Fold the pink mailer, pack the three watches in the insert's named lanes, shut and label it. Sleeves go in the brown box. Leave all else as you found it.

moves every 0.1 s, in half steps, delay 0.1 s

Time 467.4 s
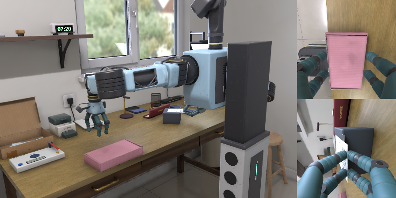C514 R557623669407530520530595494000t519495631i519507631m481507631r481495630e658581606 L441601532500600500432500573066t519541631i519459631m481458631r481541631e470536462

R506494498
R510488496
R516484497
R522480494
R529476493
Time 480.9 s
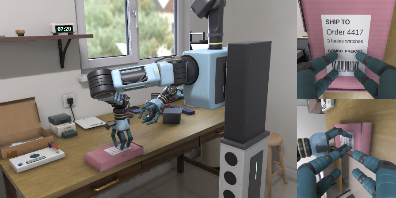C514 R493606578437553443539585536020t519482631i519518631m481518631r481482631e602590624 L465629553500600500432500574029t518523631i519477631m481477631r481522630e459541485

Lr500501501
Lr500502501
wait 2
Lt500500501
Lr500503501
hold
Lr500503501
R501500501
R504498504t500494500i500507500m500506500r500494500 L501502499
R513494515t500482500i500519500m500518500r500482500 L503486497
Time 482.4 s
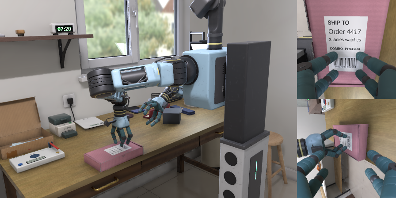C514 R496605583437553443539585536084t519449632i519549633m481549632r481452632e605589626 L465624553500600500432500574030t519524631i519477631m481477631r481525632e459540483

R557474564499502499500t500490499 L517428531501498499500t500528500i500471500m500471501r500527500e493474517
R557474564492520488500 L524418548504488499500t500535500i500463500m500463500r500535500e490478525
R559474563487542477500e544480514 L529408560510478499500t500528500r500528500e493478528
R559474560482560468500r500499500e567478513 L531400566514466498500t500516499i500481499m500481499r500519499e493476528
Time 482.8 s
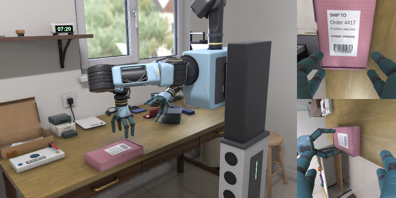C514 R505600594435554446543584532112t519434631i519566631m481565631r481435631e615585631 L467612559500600501430499571093t519556632i519447633m481447633r481553633e459536484

R557472559479568465500 L533396567519458497500e494474527
R557472559478570463500 L533396567520454496500i500497499r500503499e494470524
R556472560478570463500 L533400564522454494500
R554472561480572462500 L529408560522454494500
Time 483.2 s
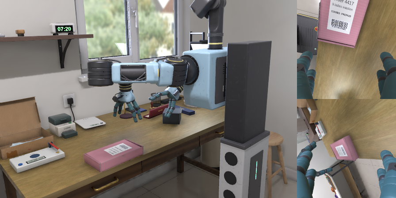C514 R515596604430562465566575502112t519434631i519566631m481566631r481434631e626581633 L472595570500599511415494553112t519566631i519434631m481434631r481566631e458532488

R553472563478572460500 L527420551520456496500
R554472564478572460500 L519446534516468497500
R554472561480572462500 L510470518509482498500
R554472561480572462500
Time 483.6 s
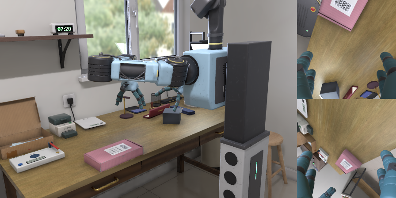C514 R523592615435574483574558465112t519434631i519566631m481566631r481434631e630577634 L476583578498598521406492532112t519566631i519434631m481433631r481566631e458528492

R553472563480572462500
R553472563478572460500
R553472563478572460500
R553472563478572460500
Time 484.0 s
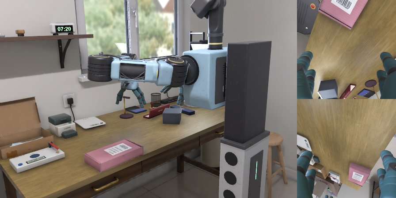C514 R532588625448585498563537432112t519434631i519566631m481566631r481434631e630574637 L476583578499598522405492530112t519566631i519434631m481433631r481566631e458527492

R552472561478572460500e469470528
R546474555478570460500e472450535
R540478548480568462500e476434540
R526484533486550472500e484448530
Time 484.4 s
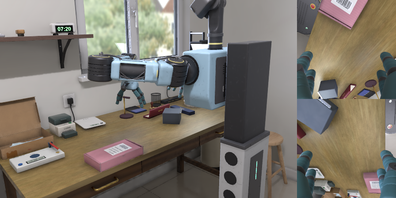C514 R541584635468595503536515408112t519434631i519566631m481566631r481434631e626569642 L476583578499598522405492531112t519566631i519434631m481433631r481566631e458527492

hold
hold
hold
hold
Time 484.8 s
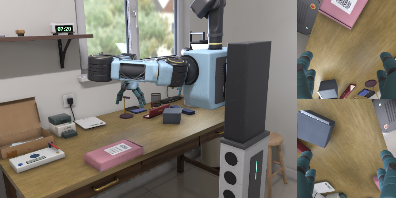C514 R543583638477597503521508403112t519434631i519566631m481566631r481434631e624563645 L476583578499598522405492531112t519566631i519434631m481433631r481566631e458527492

hold
hold
hold
hold
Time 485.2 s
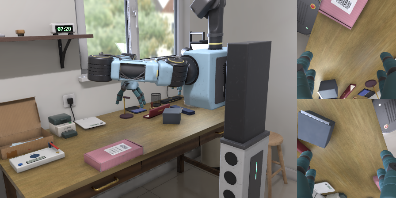C514 R543583638477597503521508403112t519434631i519566631m481566631r481434631e624563645 L476583578499598522405492531112t519566631i519434631m481433631r481566631e458527492

hold
hold
hold
hold
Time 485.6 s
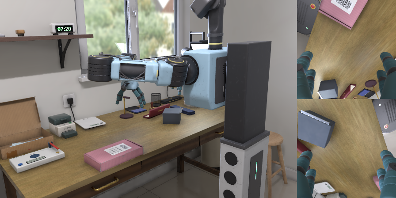C514 R543583638477597503521508403112t519434631i519566631m481566631r481434631e624563645 L476583578499598522405492531112t519566631i519434631m481433631r481566631e458527492

done
